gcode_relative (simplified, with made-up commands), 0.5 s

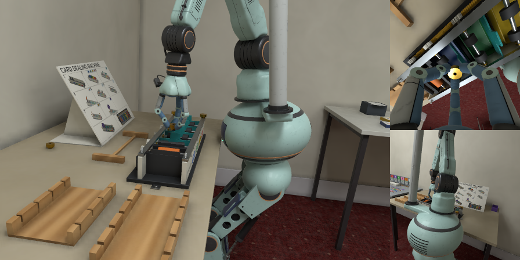R 215 268 127, 1 0 -100, -93 -37 -1, 20, tips 0 -17 146, 15 9 145, -17 10 145. Base. Camera 61 1135 368, 9 -96 -28, -99 -12 7

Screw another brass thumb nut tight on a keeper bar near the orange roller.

G91 G1 X-42.7 Y105.5 Z4.6 A-0.1 B-0.2 C19.5 S5.3
M100 (index) 0.0 1.2 0.1
